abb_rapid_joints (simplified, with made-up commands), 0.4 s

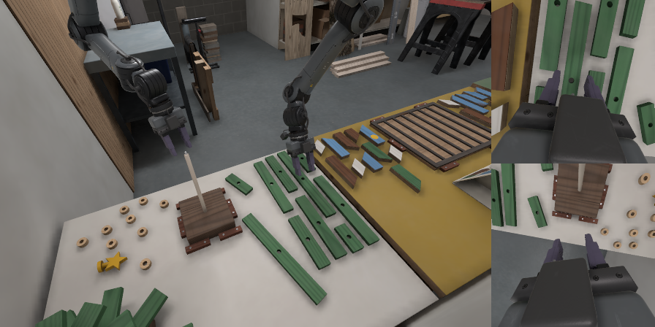R joints -17 39 -55 124 -10 -64 14, 157 -67 232, 15 26 -95, 87 -50 0, 46. L joints -45 29 -45 81 50 -21 68, -7 334 66, 38 32 -87, 64 -77 0, 48. Torso joints 682. Base. Camera 610 333 696, -66 -26 -70, -31 95 -6
T_ROB_R: MoveAbsJ [-17.0,39.0,-55.4,123.8,-10.3,-64.5,14.3], v10, fine, tool0;
T_ROB_R: g_MoveTo 45.6;
T_ROB_L: MoveAbsJ [-45.2,29.3,-45.4,81.5,49.8,-21.4,67.5], v10, fine, tool0;
T_ROB_L: g_MoveTo 48.3;
Set_torso [682.3];
Set_base [0.0,0.0,0.0];

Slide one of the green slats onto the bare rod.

T_ROB_R: MoveAbsJ [-17.0,39.1,-55.4,123.8,-10.3,-64.5,14.3], v10, fine, tool0;
T_ROB_L: MoveAbsJ [-44.8,28.4,-45.6,80.0,50.6,-20.3,67.4], v20, fine, tool0;
Set_base [-0.2,0.1,0.0];
